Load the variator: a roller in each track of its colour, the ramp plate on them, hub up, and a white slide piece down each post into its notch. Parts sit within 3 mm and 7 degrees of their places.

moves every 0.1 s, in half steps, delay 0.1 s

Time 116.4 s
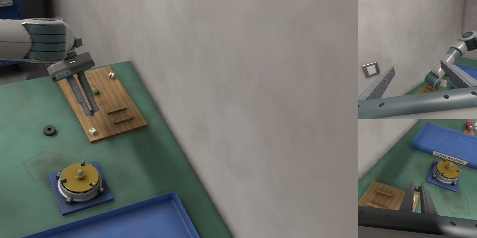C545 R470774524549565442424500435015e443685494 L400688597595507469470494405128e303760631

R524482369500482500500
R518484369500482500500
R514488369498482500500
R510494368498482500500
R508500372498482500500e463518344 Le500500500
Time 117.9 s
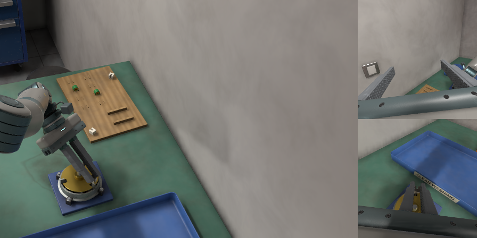C545 R477781470563565457443500418015e433689429 L400688597595507469470494405128e303760631

hold
R496500502
R494504504
R494510504e502518508
R496512502e500520504
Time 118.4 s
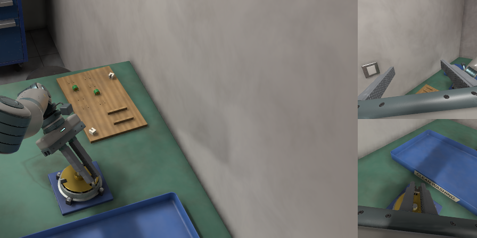C545 R476782470563565457443500418015e433689429 L400688597595507469470495405128e303760631

R498510500
R500508500
R500508500
R502508500
R502506500
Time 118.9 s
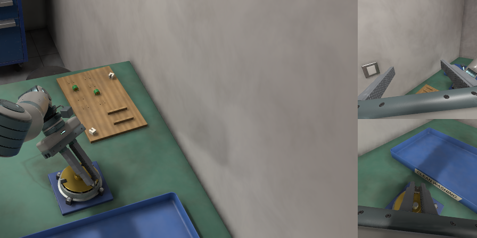C545 R476785470563565457443500418015e433692429 L400688597595507469470495405128e303760631

R500506500
R500506500
R500506498 L498498500
hold
R498500498
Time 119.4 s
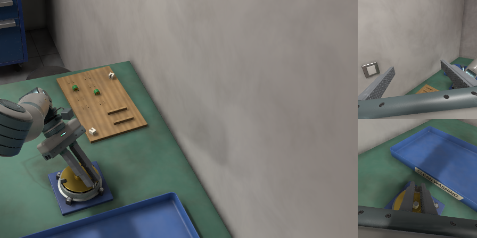C545 R476786470562565457443500418015e434692430 L400688597595507469470495405128e303760631

hold
hold
R500498498500500500510
R500498498498500500506
R498498500
hold
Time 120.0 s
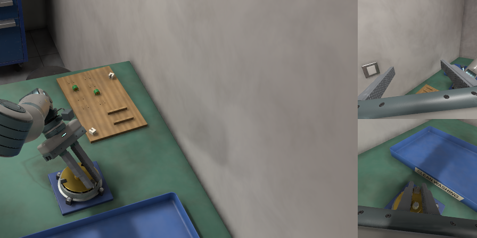C545 R477787470562565457443500418021e434692430 L400688597595507469470495405128e303760631

R496490500
R496478500
R500460506
R501444520502496498500
R505440544502488498500
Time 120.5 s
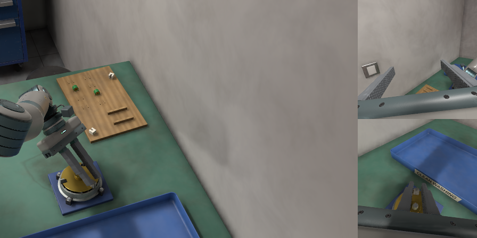C545 R477783470562565457444499417021e433691429 L400688597595507469470495405128e303760631

R510446571500476500500
R515458591498466500504
R516472603498458498500
R516482607500454498500e516490535
R514488609500452498500
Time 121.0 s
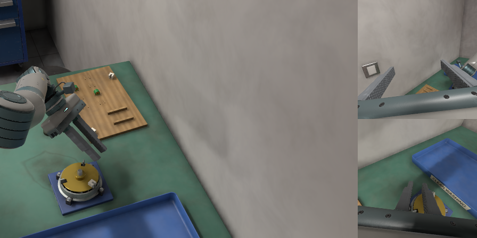C545 R480773488571565472463500407025e435688432 L400688597595507469470494405128e303760631

R512492609500452498500
R511496611500452498500
R509500611500452498500
R507500611500452500500
R505502611500450500500e510496529
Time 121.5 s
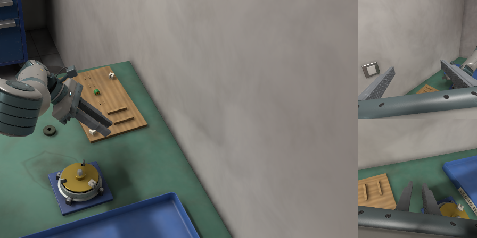C545 R483773512577564498499499400025e438687439 L400688597595507469470495405128e303760631

R505502611502450500500e510492531
R504504608502452500500
R499502610502452500500
R497502610502452500500
R493504610500452500500
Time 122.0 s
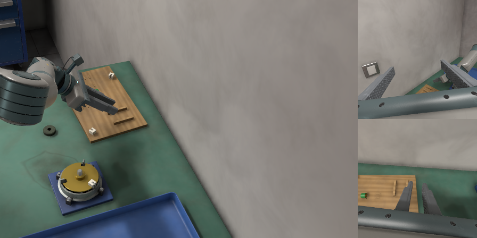C545 R485774536572564526535500406025e440686446 L400688597595507469470495405128e303760631

R493504610500452500500
R491506610500452500500e511496547
R489506610502452500500e511496551
R485508609502452500500e511496555
R486508607502452500500e510498561
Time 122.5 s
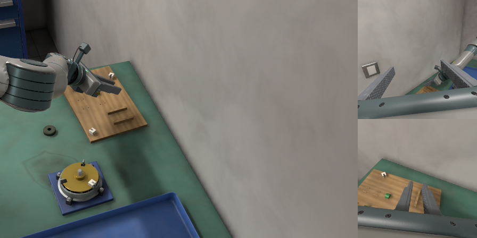C545 R483776561558564551566500425025e443685455 L400688597595507469470495405128e303759630

R486510607500452500500e510498569
R484512607500452500500e509498579
R482516605500452500500e507502585
R482520603500454500500e503508586
R482526599500458500500e500522594
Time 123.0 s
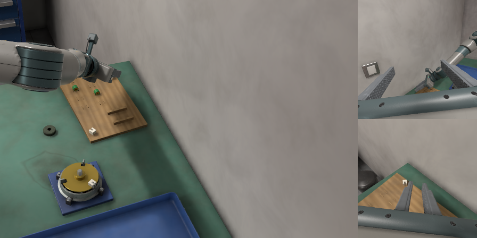C545 R481780585536564568589500454025e445685470 L400688597595507469470495405128e303760631

R481534585500466500500e497532588
R484542563502478500500e494540570
R490538539502488500500e493542546
R493530520e494538526
R496516508
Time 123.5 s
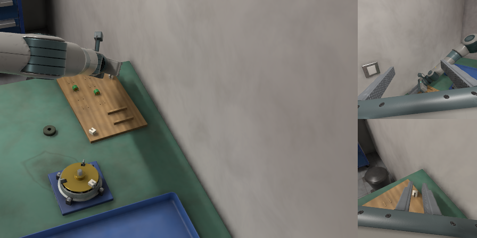C545 R478788600521564574596500473025e444690486 L400688597595507469470494405128e303760631

R498506500
hold
hold
hold
R498506500
R496514498
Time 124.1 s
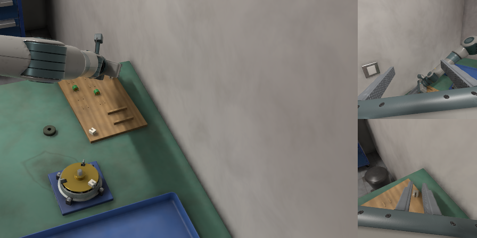C545 R478790601521564574596500473025e444693486 L400688597595507469470495405128e303760631

R496526498
R496530498
R496524500
R496518500
hold
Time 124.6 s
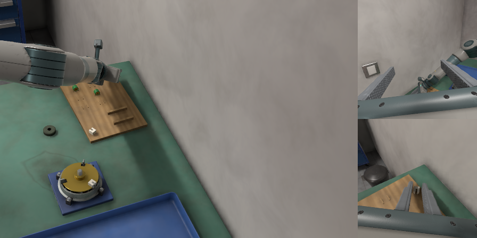C545 R478796600521564574596500473025e443698487 L400688597595507469470494405128e303760631

hold
hold
R498498500500500498484
hold
hold
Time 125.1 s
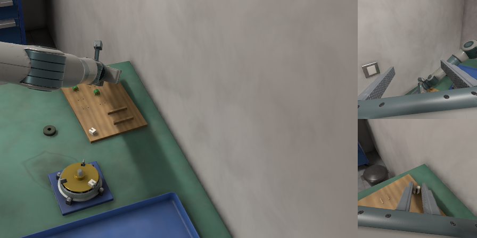C545 R478796600521564574596500473015e443700487 L400688597595507469470495405128e303760631

hold
hold
R498498498500500500494
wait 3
R498486500
R498472498
R498448494
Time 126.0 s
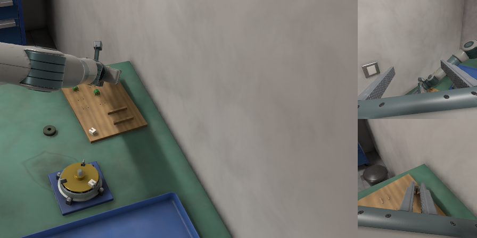C545 R478796600521563574596500473015e443700486 L400688597595507469470494405128e303760631

R497432482500502500500
R497424454502508500500
R494428426504514498500
R496440396508520496500
R495450383512522497500
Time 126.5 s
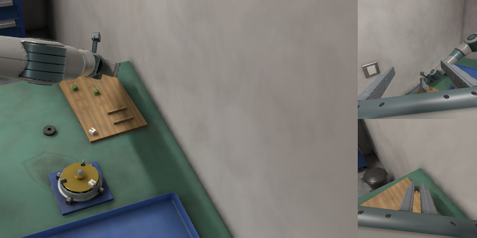C545 R478783593525563574595499468015e445688477 L400688597595507469470494405128e303760631

R493462373514524495500
R492470371514524493500
R490476371514524493500
R490480371515524491500
R488484371512526493500
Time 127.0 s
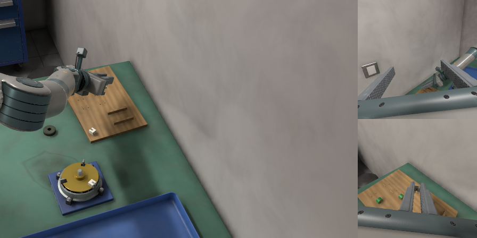C545 R477775566541554573588500452015e439693445 L400688597595507469470495405128e303760631

R486486369510526493500
R482486369506526494500
R478488368502526498500
R474490368498526502500
R472492368496526504500
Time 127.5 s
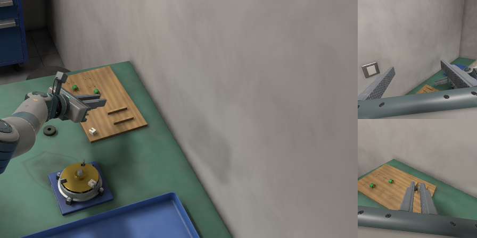C545 R474772537557548567576500435015e427696419 L400688597595507469470495405128e303760631

R470492368494526506500
R466494368491528510500
R464496368489528511500
R462500368489526513500
R460504369491526514500
